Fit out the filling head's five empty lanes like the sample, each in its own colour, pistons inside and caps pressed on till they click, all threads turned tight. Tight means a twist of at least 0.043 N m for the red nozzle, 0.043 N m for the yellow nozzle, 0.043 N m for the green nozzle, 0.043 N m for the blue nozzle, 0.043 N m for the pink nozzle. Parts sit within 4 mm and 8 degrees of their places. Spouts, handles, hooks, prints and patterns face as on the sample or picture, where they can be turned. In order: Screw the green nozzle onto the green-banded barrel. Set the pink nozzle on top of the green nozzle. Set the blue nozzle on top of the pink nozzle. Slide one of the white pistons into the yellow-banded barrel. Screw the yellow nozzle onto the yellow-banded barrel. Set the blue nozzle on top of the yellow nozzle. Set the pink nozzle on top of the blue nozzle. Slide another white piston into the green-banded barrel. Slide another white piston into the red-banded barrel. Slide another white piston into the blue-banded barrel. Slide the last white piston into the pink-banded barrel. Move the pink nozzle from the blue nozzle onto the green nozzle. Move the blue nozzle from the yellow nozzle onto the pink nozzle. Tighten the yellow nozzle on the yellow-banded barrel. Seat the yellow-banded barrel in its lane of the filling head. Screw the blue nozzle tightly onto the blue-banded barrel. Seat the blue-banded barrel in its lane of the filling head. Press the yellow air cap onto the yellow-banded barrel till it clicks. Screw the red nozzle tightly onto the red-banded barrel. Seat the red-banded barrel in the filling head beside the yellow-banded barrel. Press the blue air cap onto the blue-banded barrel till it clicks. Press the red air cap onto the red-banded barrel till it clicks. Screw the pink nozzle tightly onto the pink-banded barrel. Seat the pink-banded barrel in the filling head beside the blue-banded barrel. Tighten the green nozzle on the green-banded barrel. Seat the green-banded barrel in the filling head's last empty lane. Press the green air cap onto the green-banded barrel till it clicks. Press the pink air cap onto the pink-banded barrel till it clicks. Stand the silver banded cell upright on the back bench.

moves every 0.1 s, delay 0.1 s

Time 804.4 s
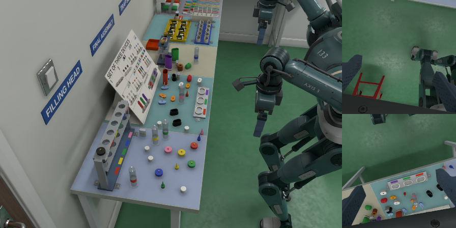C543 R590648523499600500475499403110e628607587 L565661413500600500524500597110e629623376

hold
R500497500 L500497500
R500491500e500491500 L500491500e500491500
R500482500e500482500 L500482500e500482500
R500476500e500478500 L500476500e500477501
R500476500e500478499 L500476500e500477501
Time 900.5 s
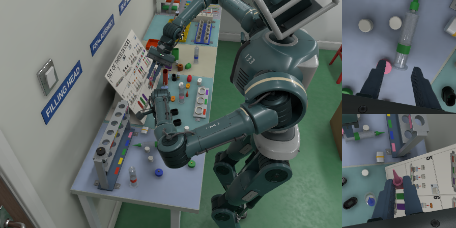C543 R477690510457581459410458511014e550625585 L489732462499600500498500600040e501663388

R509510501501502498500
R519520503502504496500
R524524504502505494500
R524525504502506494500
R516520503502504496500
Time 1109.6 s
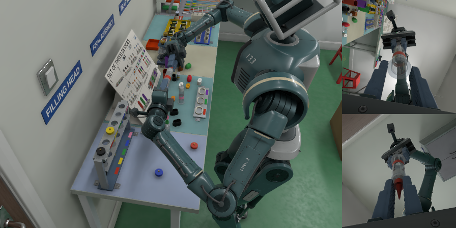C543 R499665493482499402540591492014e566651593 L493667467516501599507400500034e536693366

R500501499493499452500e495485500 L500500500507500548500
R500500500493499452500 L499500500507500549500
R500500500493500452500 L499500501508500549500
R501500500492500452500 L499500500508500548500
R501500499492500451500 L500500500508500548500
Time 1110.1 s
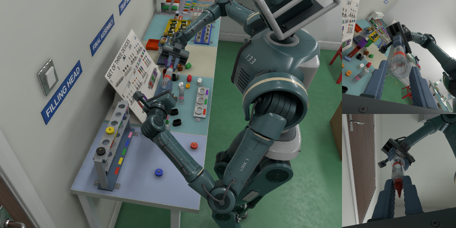C543 R499665493482500402596522482014e564644593 L493667467516500599583447487034e538700373

R500500500493499452500e495485498 L499500500507499548500
R500500500492499452500 L499501500508499548500
R500500500492500452500 L499500500508500549500e503506510
R500500500493501452500 L500500500508500548500
R500500500493500452500 L500500500508499548500
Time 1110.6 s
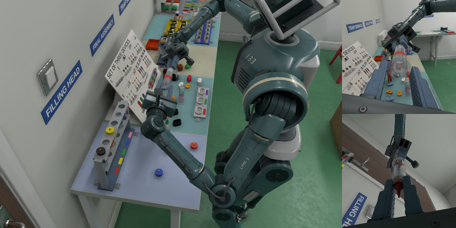C543 R499665493483500401574434487014e562637592 L493667467516500599592536485034e540704381

R500500500492500451500 L500500500508500549500
R499500500492501451504 L500499500507500549500
R499500500492501453500 L500499500508500547500
R500500500494500461500 L500500501507501539500
R500500500496500471517 L500500501504501529500
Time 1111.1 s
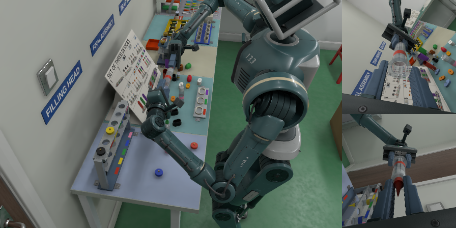C543 R499665493483500402493400502015e559631590 L493667467515500599527596496034e541708387

R500500499498500484500 L500500500502500516500
hold
R500500500 L500500500500500501500
hold
hold
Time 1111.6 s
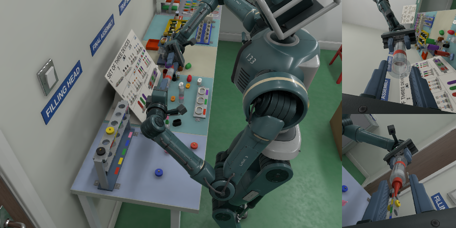C543 R499665493483500402466406506032e558628590 L493667467516501599499600499034e541708389

hold
hold
R502500513
R504499527500500501500
R506497534504500506500
R505493534509499513500e531497512 L500500500499500499500
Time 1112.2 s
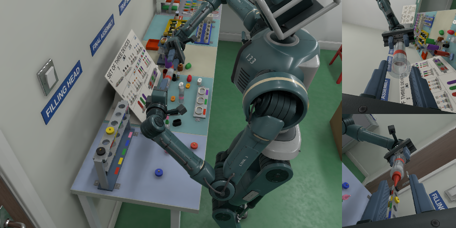C543 R500665500483501402468406505032e562628591 L493667467516501599500600499034e541708389

R504486532516497523500e532496510 L496501496495499495500
R503482532523495532500e534496509 L490501492489499489500
R503479533527491536500e529494506 L484502488482498482500
R503477535528488538500e523497504 L478502484476496476500
R503477536528484537500 L474503480471493473500
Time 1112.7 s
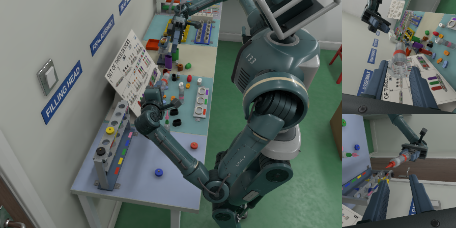C543 R503655519484530406521408467032e580626596 L488668463516518597520596479034e534703384

R503478537528481536500 L472503477468489471500
R503479538528477534500 L470502475466486470500
R504482538527474532500 L470502474466484471500
R504491538527470530500 L471501474466481473500e469449496
R504502538527468527500 L472500474466479476500e474440492
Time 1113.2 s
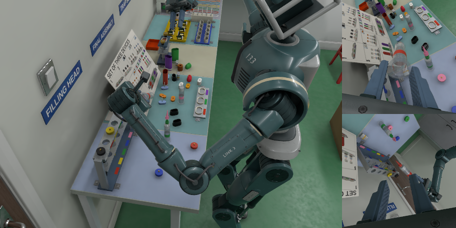C543 R505644540486566426583467455032e585622596 L472669450520564574571543444034e514679376

R504513539526466524500 L471499473466477479500e478433494
R504522540525463521500 L470499473465475481500e482432503
R505528540524462518500 L470499474465474486500e484436514
R504530541524460515500e501503501 L467497474465474492500e487440524
R505530541524458512500e500502500 L464494478469477502500e489453528
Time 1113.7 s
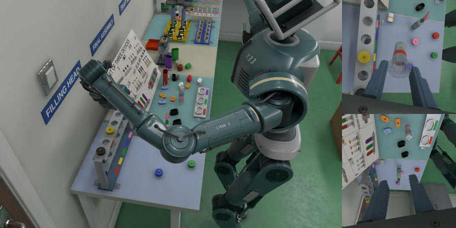C543 R508654562493591459597515517032e584621596 L456669436523592530596484476034e503644377

R504529540523458509500e500502501 L462493485475483512500e493470527
R504525536521461505500 L469495494483492515500
R503521531518466502500 L478497500491499514500
R503515523513474501500 L489499502496501509500
R502510515508483500500 L497500501
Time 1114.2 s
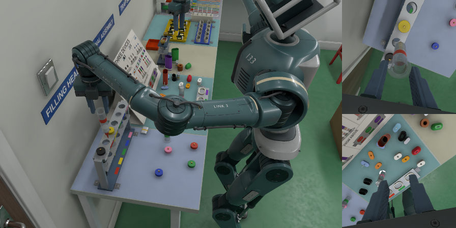C543 R510668581500600494560505580032e583623596 L440666430501600500600499501034e499629388

R501505508504492500500
R500501502501498500500
L500500501
hold
L500502501
L500512501498500501500
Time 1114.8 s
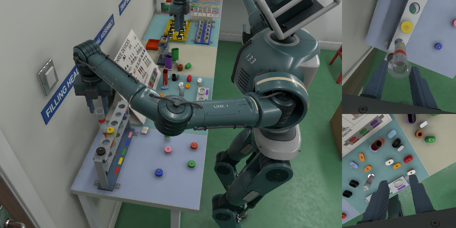C543 R510670584500600499550500586032e584624597 L440666430500600500600500501034e499629388

L500523500496500501500
L499527500496500500500
L499526500498500500500
L500525501
L500526500
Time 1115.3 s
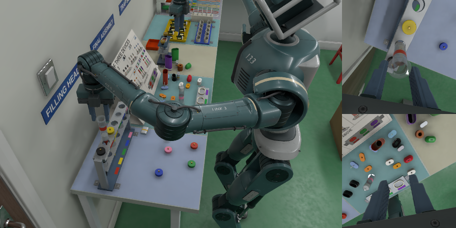C543 R510670584500600499550500586032e584624597 L439677430499600495600501500034e499634388

L500532500e500512497
L500545500e500517496
L499550499
L499537500
L500527500
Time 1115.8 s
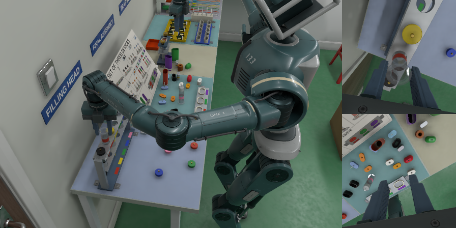C543 R510670584500600499550500586032e584624597 L439696430499600495600501500034e499642386

L500519500500500501510
L500510500500500500508
hold
hold
hold
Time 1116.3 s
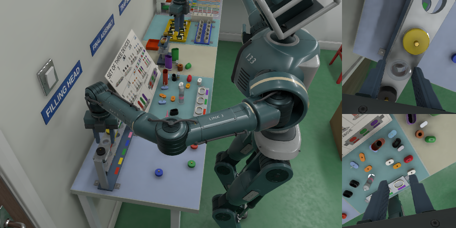C543 R510670584500600499550501586032e584624597 L440704430499600495600502500042e499646386

hold
hold
hold
L506491500
L514482499
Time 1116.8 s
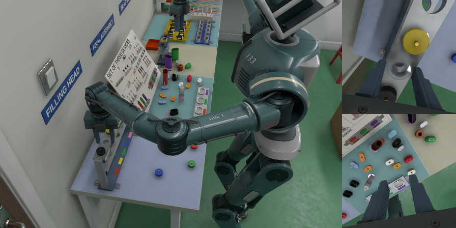C543 R510670584500600499550500586032e584624597 L440704430499600495600501500042e499646386

R500500500 L528486497
L543499495501500500500e514499466
L550507494e518502463
L550510495502500499500e519504466
L548516496
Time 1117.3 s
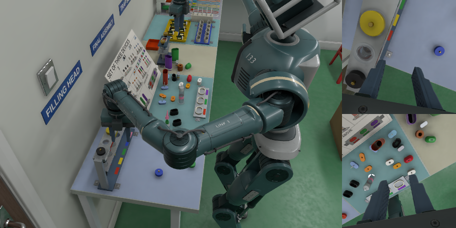C543 R510670584500600499550501586032e584624597 L457701428498600496600502500042e505645372

L546522496501500499478
L541530496501500499500
L534537497502500499500
L526542498502500499500
L520544499
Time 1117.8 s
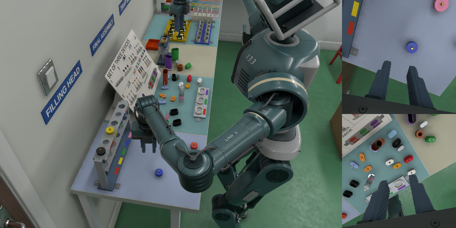C543 R510670584500600499550501586032e584624597 L480714426499600499600501500022e514651360

L514538499501500499500
L510528499
L505515499
hold
L500500500
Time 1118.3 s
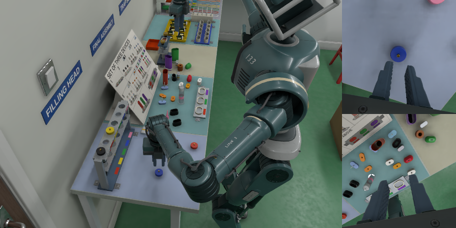C543 R510670584500600499550500586032e584624597 L488732425500600500600500500020e517658358

L500500500
L499502500
L499510501e498501503
L498519502
L498521502501500500500
L500518502
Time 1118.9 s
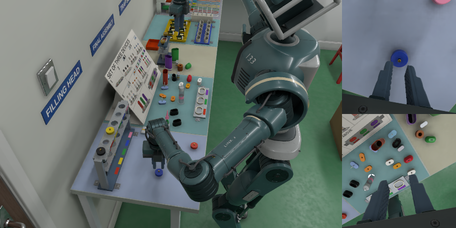C543 R510670584500600499550501586032e584624597 L487737426500600500600500500020e516659360

L500516500
L500514500500500500480
L499509500
hold
L500500500
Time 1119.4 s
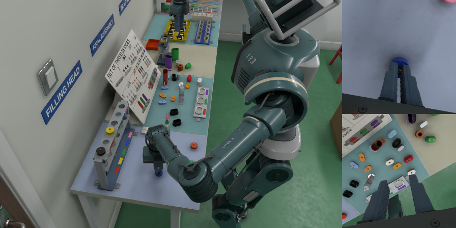C543 R510670584500600499550500586032e584624597 L487744426500600501600500500006e516663361

hold
hold
L499487502
L495474505
L486467513
L478467521
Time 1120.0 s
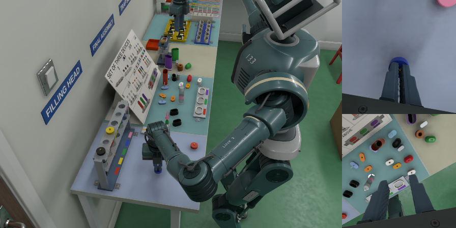C543 R510670584500600499550500586032e584624597 L485737428500600501600500500005e514660362

L473466526
L472466528e479486527
L472466528
L472466527
L472466527
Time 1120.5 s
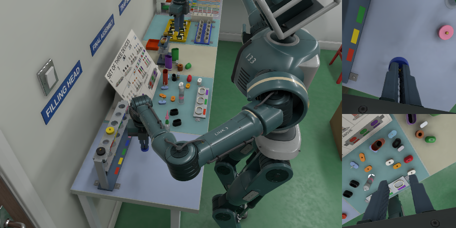C543 R510670584500600500550500586032e584623597 L472720441500600501600500500005e505655374

L472466528
L472466528
L472466527
L472466527
L472467527
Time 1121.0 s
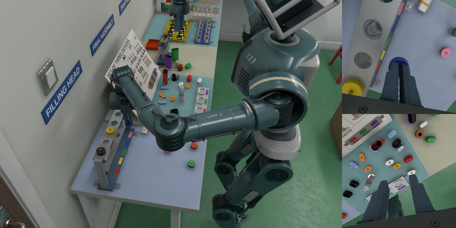C543 R510670584500600500550500586032e584624597 L457701457501600501600499500005e498647393

L477473523
L484480516
L491489508
L497497502
hold
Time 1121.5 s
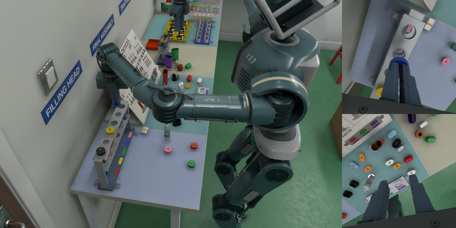C543 R510670584500600499550500586032e584624597 L446688467500600501600500500005e496640411

hold
L500511500499500500500
Re500501500 L501521500e500507500
L501523500
L500518500
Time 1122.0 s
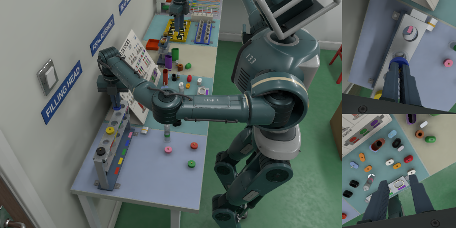C543 R510670584500600499550500586032e584624597 L446694467500600500600500500005e496641411

L500516500
L500515500
L500514500
L500513500
L500516499499499500500
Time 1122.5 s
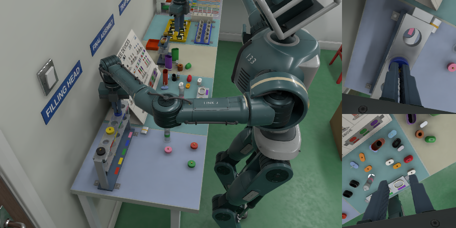C543 R510670584500600499550501586032e584624597 L446701467500600500600500500005e496645411

L500521499
L500522499
L500520499
L500513499
L500505499
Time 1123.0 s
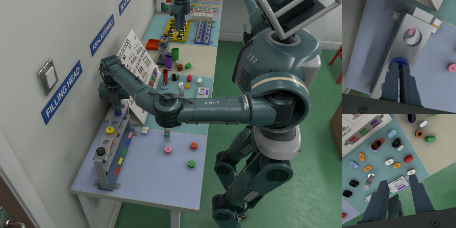C543 R511670584500600499550501586032e584624597 L446701467499600500600501501005e496646411

L500497499
L500491499
L500490500
hold
hold
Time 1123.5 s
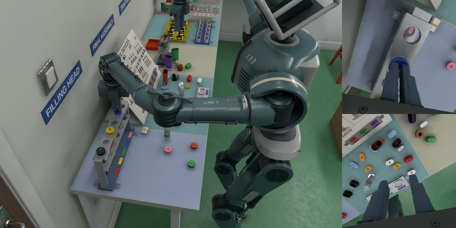C543 R510670584500600499550501586032e584624597 L446698467500600499600500501005e496644411

hold
L500504500
L500507500500500500515
L500506500
hold
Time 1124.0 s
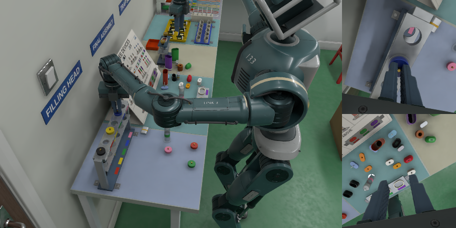C543 R510670584500600499550500586032e584624597 L446700467500600499600500501011e496645411

hold
hold
hold
L505490500e500491494
L513481499e500488487
L528487497
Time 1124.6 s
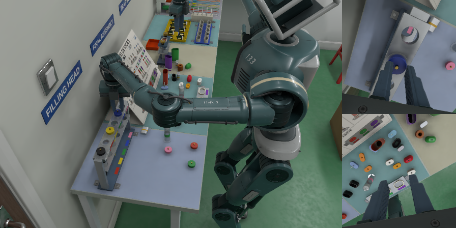C543 R510670584500600499550500586032e584624597 L448698467500600500600500501020e496644410

L541497496
L547504495
L550505496
L550505496e504503478
L550505496
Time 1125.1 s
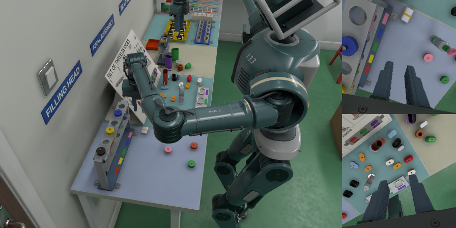C543 R510670584500600499550501586032e584624597 L471696465499600500600501501020e497645396

L549506496
L549507496
L548511496
L547516496
L544523497
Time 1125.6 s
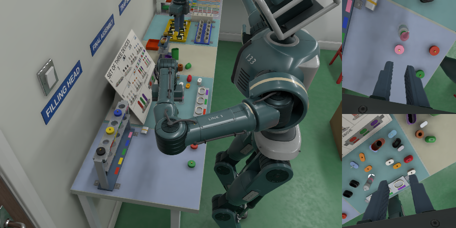C543 R510670584500600499550501586032e584624597 L501701463500600500600500501020e499649387

L540528497500500500500
L535534498
L530537498e503518503
L526540499e504521503
L522541499e506524503
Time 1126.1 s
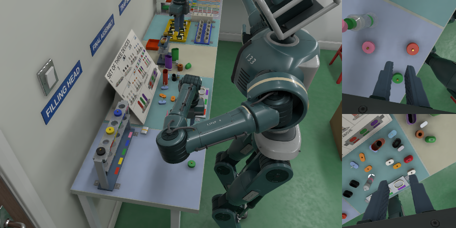C543 R510670584500600499550501586032e584624597 L518718461499600500600501501020e500657388

L516535499
L512526499
L507513499
L502504500
hold
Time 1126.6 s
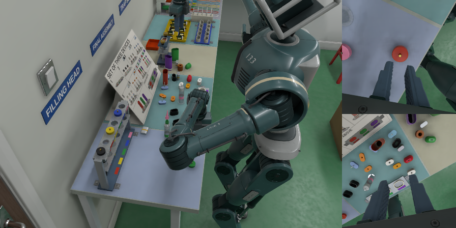C543 R510670584500600499550500586032e584624597 L525732461500600500600500501020e503667389

hold
L500509502
L500518503501501499500
L500519503
L500517502
